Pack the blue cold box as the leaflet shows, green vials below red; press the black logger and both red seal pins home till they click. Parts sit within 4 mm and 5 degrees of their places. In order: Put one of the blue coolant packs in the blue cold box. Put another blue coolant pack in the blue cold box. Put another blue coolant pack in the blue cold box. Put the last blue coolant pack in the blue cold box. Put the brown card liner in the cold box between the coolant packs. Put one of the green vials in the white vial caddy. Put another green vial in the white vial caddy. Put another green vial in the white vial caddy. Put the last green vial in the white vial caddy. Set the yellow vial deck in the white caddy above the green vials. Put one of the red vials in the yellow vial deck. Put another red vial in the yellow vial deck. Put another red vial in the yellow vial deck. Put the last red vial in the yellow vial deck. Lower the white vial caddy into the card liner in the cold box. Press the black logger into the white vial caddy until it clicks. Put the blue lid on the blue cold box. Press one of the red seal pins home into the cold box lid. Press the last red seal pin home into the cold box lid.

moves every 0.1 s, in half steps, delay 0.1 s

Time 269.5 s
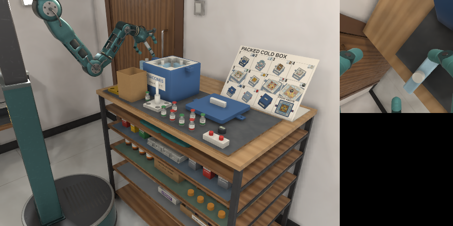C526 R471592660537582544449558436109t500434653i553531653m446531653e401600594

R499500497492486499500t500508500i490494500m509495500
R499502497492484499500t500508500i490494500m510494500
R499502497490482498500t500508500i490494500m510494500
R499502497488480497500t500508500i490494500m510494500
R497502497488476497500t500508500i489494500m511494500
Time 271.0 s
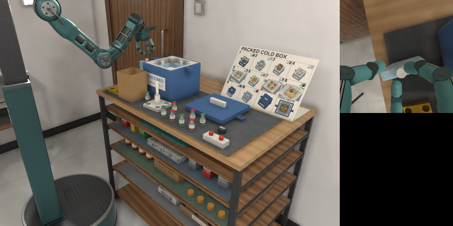C526 R468594657519593531505531405031t500473652i519511652m481511652e415591597

R497504497486474497500t500499502m495503502
R497502497486476497500t500496502
R496502499486476499500
R498500499487478499500
R499502497490480498500
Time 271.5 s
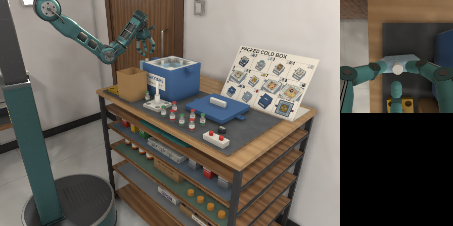C526 R467595656515596522527518405034t500474653i522513653m478513652e420586600

R499502497490482498500
R497502497492484499500
R498500499494488500500
R498500499494490498500
R500500500496494499500
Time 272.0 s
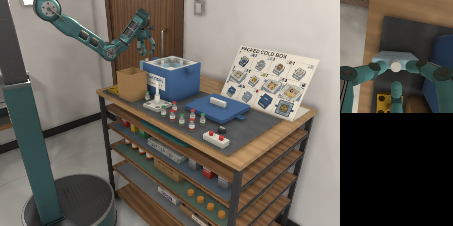C526 R467595655513598518540511409035t500474652i522513653m478513652e422582602

R498502499498496499500
hold
R500500500
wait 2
R500510500498500499500
R499520502
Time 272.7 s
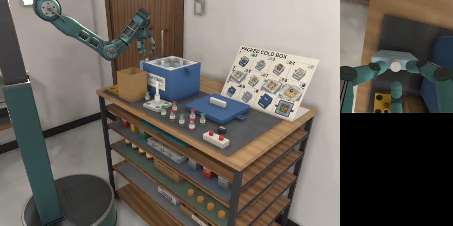C526 R467596655514598516543509410035t500474652i522513653m478513652e422582602

R499532502
R500538500
R500534500
R500526500
R500518500
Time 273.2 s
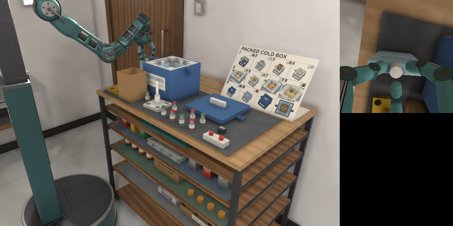C526 R467603655514598516543508410035t500474652i522513653m478513652e420585601

R500508500
hold
hold
Rt500503500i497498500m502499500
Rt500505500i495497500m504497500
Rt500505500
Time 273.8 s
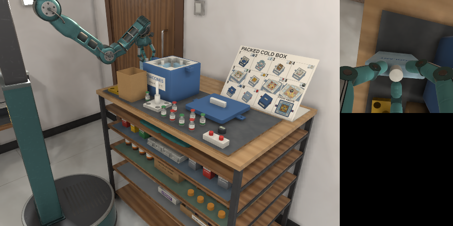C526 R467606655514598516543508410032t500476652i521512653m479512653e419586600

Rt500505500i495497500m505497500
R500502500t500505500i495497500m505497500
Rt500505500i495497500
Rt500503500i495497500m505497500
R500500500t500504498i494496497m506496497
Rt500512494i484491490m516491491
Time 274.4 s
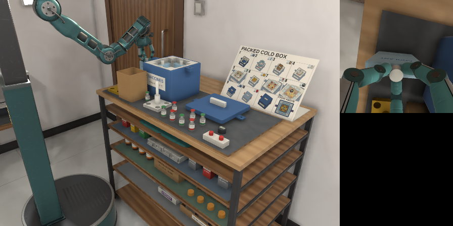C526 R467606655514598516543508410019t500482653i515509654m484509653e419586600

Rt500520489i475486482m524486483
Rt500521488i474485481m526485482
hold
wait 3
R499496502500500500500
hold
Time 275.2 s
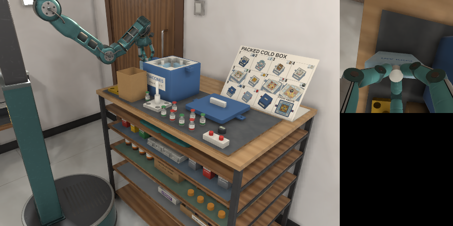C526 R467606655514598515543508410015t500484652i513508652m486508652e419586600

hold
hold
R499488497
R499476497500500500500
R500462500497500501500
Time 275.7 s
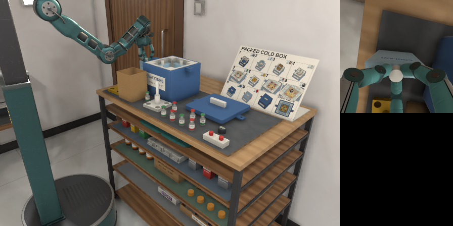C526 R467605655514598515543508410015t500484652i513508652m486508652e419585601

R502454501
R504474501
R504498501503500499500
R502508501
hold
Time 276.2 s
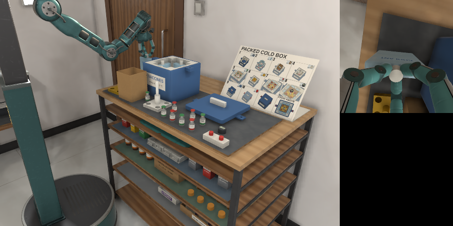C526 R468600656513598515543508410015t500484652i513508652m486508652e422582602

R500498500
hold
hold
R498490499e500492500
R498476499e500480500
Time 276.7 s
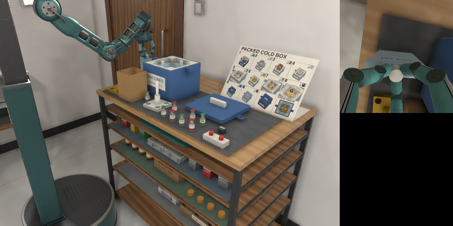C526 R468600656513598515543508410015t500484652i513508652m486508652e421582602

R498462499e500466500
R500452500e502456501
R500442500e504450501
R499444497e504452501
R499454497e500458500
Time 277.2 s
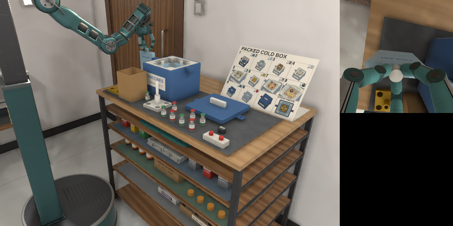C526 R468589656514598515543508410015t500484652i513508652m486508652e422573602

R498458499e500460500
R500458500e500458500
R500454500e500456500
R500452500e500456500
R498456499i476485482m524484482e500458500
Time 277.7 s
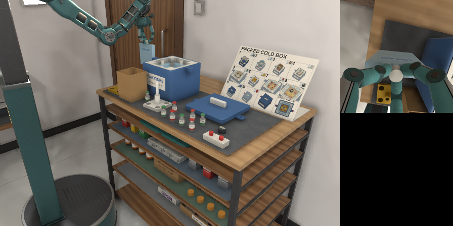C526 R468577656514598515543508410015t500484652i513508652m486508652e422562602

R498456499e500458500
R498456499i476485482m524484482e500458500
R498460499i476485483m524484483e498460499
R499472497i476485483m524484483e497468497
Ri476485483m524484483e497484497
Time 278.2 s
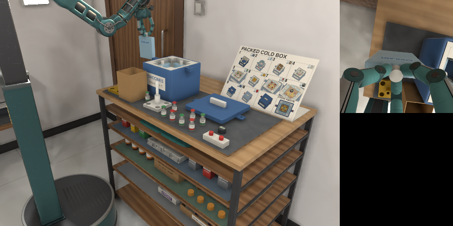C526 R468568656514598515543508410015t500484652i513508652m486508652e422551602

Ri476485482m524484482
R500498500i476485482m524484482
Ri476485483m524484483
Ri476485483m524484483
R500494500i476485483m524484483
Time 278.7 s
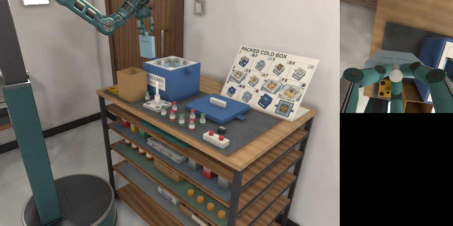C526 R468567656513598515543508410015t500484652i513508652m486508652e421549602

R511486498500508500500i476485483m524484482
R527476496499516502500i476485483m524484482
R547464490501526503500i476485482m524484482
R562456485501534503500i476485483m524484483
R563458475499538502500i476485483m524484483
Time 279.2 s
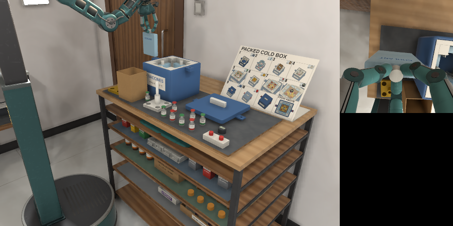C526 R475562655514598513530509405015t500484652i513508652m486508652e425545603

R561464466499540502500i476485483m524484482
R555470459500540500500i476485483m524484482
R550472455499540497500i476485483m524484483
R545478451499540497500i476485483m524484482
R544484448500540500500i476485483m524484482
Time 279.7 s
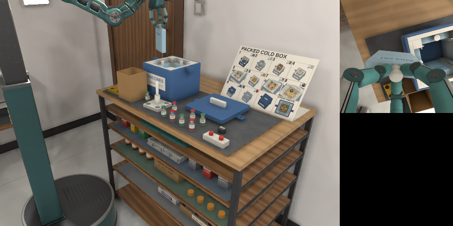C526 R491554645517598507494508400015t500484652i513508652m486508652e432538600

R542490448500540500500i476485483m524484482
R538490446500540500500i476485483m524484483
R535492443501540498500i476485483m524484482
R533492442499538497500i476485483m524484482
R531496441498540499500i476485483m524484482
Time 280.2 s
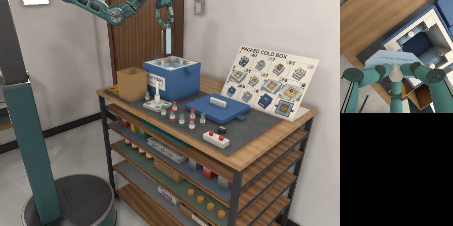C526 R501552630518598501459508409015t500484652i513508652m486508652e435537595

R531496441500540500500i476485483m524484482
R530498439500540500500i476485483m524483482
R528500440498540499500i476485483m524483482
R526500439499540497500i476485483m524483482
R525502437499538497500i476485483m524483482
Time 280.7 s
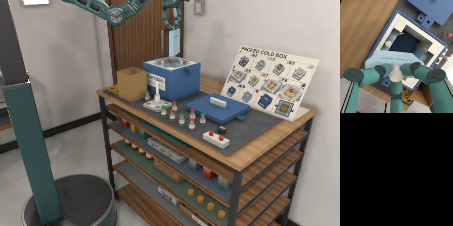C526 R510553614516598494428508431015t500484652i513508652m486508652e437537590

R523504436500540500500i476484483m524483482
R522506438500540500500i476484483m524483482
R522508444498534499500i476484483m524483482
R517510451498528499500i476484483m524483482
R511508466500522500500i476484483m524483482
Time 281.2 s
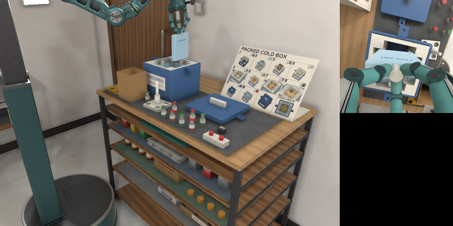C526 R516555598513598489409507458015t500484652i513508652m486508652e439536585

R506504479501514498500i476484483m524483482
R502500490499508497500i476484483m524483482
R500498496i476484483m524483482
Ri476484483m524483482
Ri476484483m524483482
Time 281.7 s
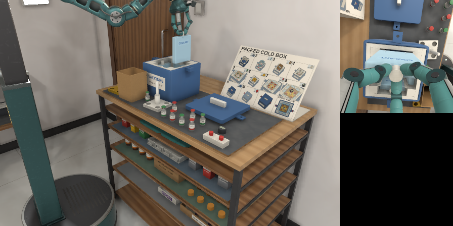C526 R518556594513598487406508467015t500484652i513508652m486508652e439536583

Ri476484483m524483482
Ri476484483m524483482
R498498499i476484483m524483482
R498508499501500503500i477484483m524483482
R498518499i477484483m524483482
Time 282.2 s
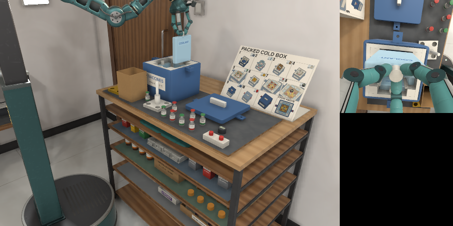C526 R518557594513598487406508467015t500484652i513508652m486508652e439536583

R498524499i477484483m524483482
R498524499i477484483m524483482
R498524499i477484483m524483482
R498526499i477484483m524483482
R498536499i477484483m524483482
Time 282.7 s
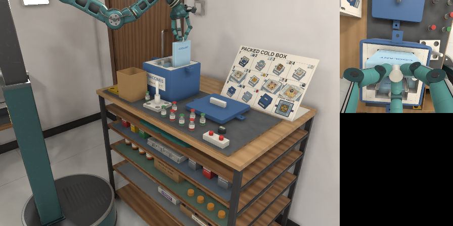C526 R518564594512599488406507467015t500484652i513508652m486508652e437539583

R498548499i477484483m524483482
R498566499i477484483m524483482
R500576500i477484483m524483482
R497582501i477484483m524483482
R497574501i477484483m524482482
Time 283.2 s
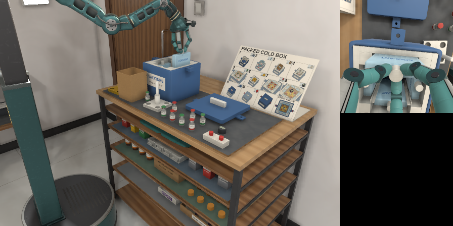C526 R518581593512599488406507467015t500484652i513508652m486508652e433545582

R497560501i477484483m524482482
R498544499i477484483m523482482
R500530500i477484483m523482482
R498524499i477484483m523482482
R498514499i477484483m523482482
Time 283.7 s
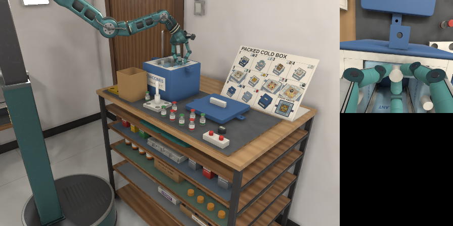C526 R518594594512599488406507467015t500484652i513508652m486508652e430549581

R500506500i477484483m523482482
R500500500i477484483m523482482
Ri477484483m523482482
Ri477484483m523482482
Ri477484483m523482482
R501502498t500516492i482487488m518486487
Rt500505498i494495497m507495497
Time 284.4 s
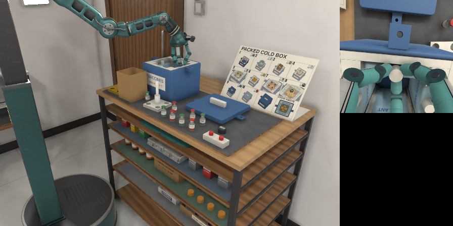C526 R517596594512599488406507467015t500484652i513508652m486508652e430549581

R501500498t500499500i501500500m499500500
Rt500499500i501501500
Rt500499499i502501500m499501499
Rt500499499i503502500m499501499
R498500499t500496500i505503501m497502500
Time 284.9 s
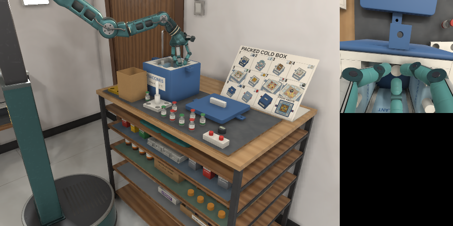C526 R518596594512598488406507467017t500482652i513508652m484509652e430549581

Rt500496500i506503501
R500498500t500496500i506503501
R500488500t500497500i505503501
R499474497
R486454497503492499500t500501500i501501500m499501500
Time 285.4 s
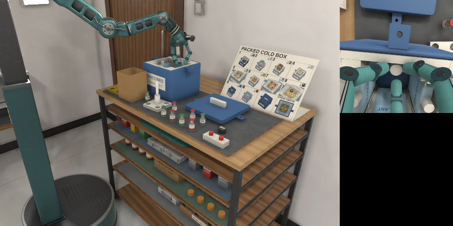C526 R517595594512599488406507467027t500477652i519511652m482511652e430549581

R472442495503482499500t500501501
R454454493503472497500
R442476488506466496500
R437494486508464497500
R435502485506464496500
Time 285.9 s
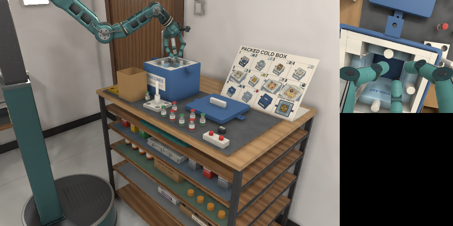C526 R509584592517598493414511451029t500477653i520512652m481511652e424556577

R434508487506464496500
R432510488506462496500
R431512490506462496500
R429514489507462494500
R429518489507464494500
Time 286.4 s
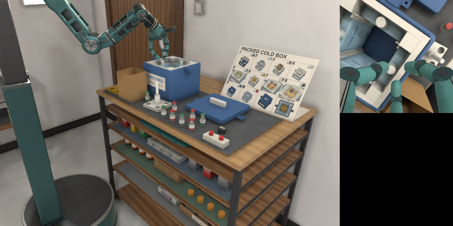C526 R491585589522597505435519426029t500478653i520512652m480511652e410566570

R430520492507464494500
R431524495506462496500
R434530498506464496500
R443532503506468496500
R454532508506472496500
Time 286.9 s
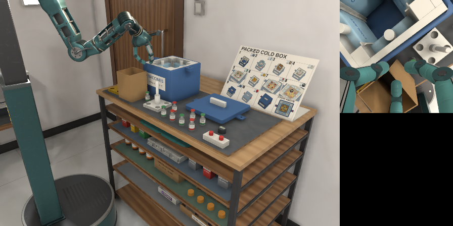C526 R473591588525595518464526410029t500478653i520512652m480511652e396573566

R470526505503480497500
R481518503503488499500
R493508502
hold
hold
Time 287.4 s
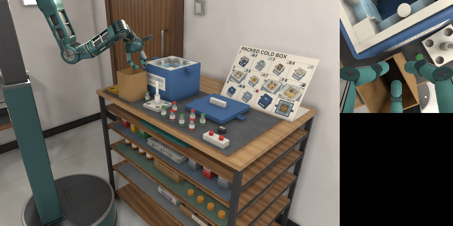C526 R466596589524594525480530407029t500478653i520512652m480511652e389575565

hold
R499510502t500501500m501500500
R499522504498500499500t500506497i493496497m507496497
R499532502t500502500i499499500m502499500
R499536502t500504499i496498499m504498499
R500534500t500509496i490494495m511494494
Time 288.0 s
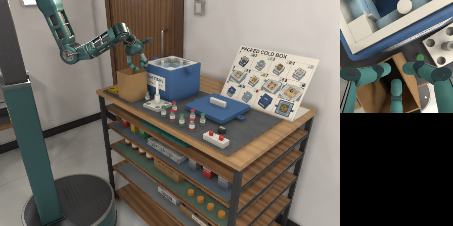C526 R466601589524594524480529407021t500481651i517510651m484509651e387576566

R500526500t500501500i499500500m501500500
R500518500t500496502i503502502m496502502
hold
R500504500
hold
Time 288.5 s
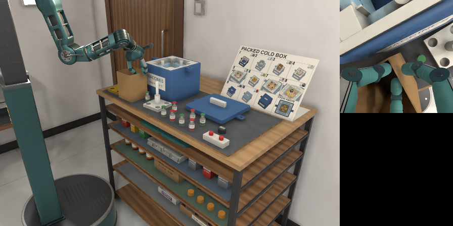C526 R466607589524594524479529407021t500481652i517510652m484509652e385576566

hold
hold
Rt500505500i497498500m504498500
hold
Rt500505500i496498500
Rt500505500i496498500m504498500
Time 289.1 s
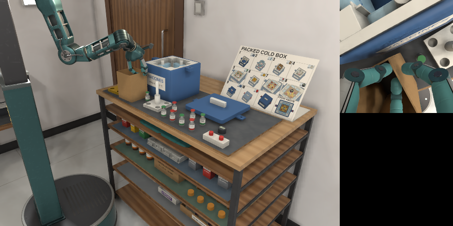C526 R466607589524594524480529407017t500484653i515509652m486508652e385576566

Rt500505500i496498500m504498500
Rt500506500i496498500m504498500
Rt500506500i496498500m504498500
Rt500506500i496498500m504498500
Rt500501499i501500500m504498500
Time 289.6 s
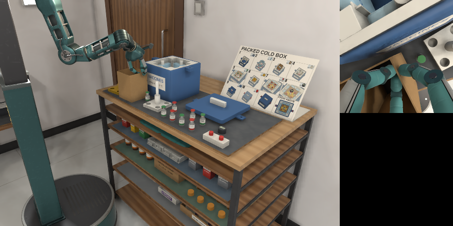C526 R466607589524594524480529407005t500491653i511506653m490506653e385576566

Rm505497500
Rt500504499i497498499m502499499
Rt500516492i481489489m516491488
Rt500528482i467481474m529483473
Rt500534473i461477461m537479461
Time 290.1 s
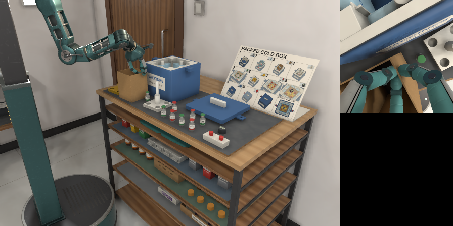C526 R466607589524594524480529407000t500494653i510506652m494504652e385576566

R500492500t500533474i462478462
R498478499t500532475i463478463m535480463
R500452494
R503422488
R508402480m535480464
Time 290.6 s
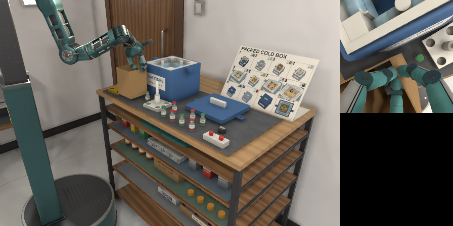C526 R466602589524594524480529407000t500495652i509505652m494503651e387576566

R510392474
R515390474501500503500
R519390473501502503500
R530392477
R543396484
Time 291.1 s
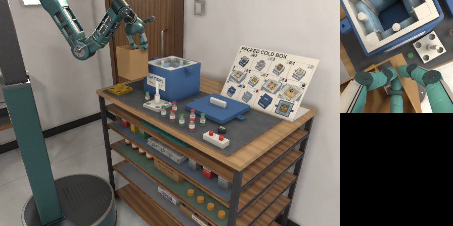C526 R469571582524594524478530407000t500495652i509505652m494503651e403570561

R562414501500502500500
R584440522
R599466539500502500500
R604484547
R604500551501504498500
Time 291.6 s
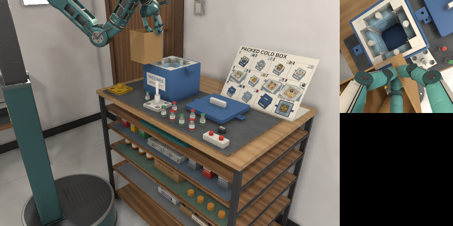C526 R490554586523594524477530407000t500495652i509505652m494503651e426555560

R603508555
R594512552
R581514546499502497500
R563514535
R544512526
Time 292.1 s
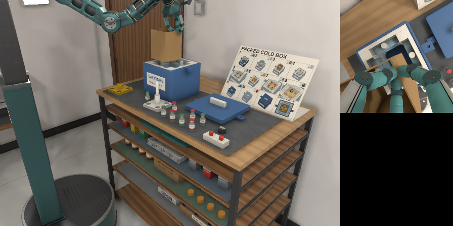C526 R514556599523594524475529408000t500495652i509505652m494503651e438541568

R525508514501502496500
R510504506
hold
R502500501
hold
